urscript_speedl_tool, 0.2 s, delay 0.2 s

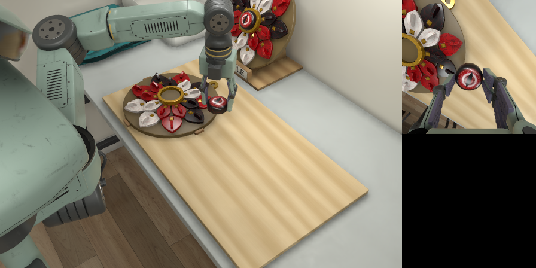R 34 681 814, 1 100 0, 97 -1 -25, 57. Base. Camera 787, -1 71 71, 100 2 0

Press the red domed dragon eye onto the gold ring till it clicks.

speedl(in_tool([0.051, -0.260, 0.005, 0.02, 0.04, 0.64]), a=5)
rq_move(154)
set_base([0.000, 0.000, 0.00])
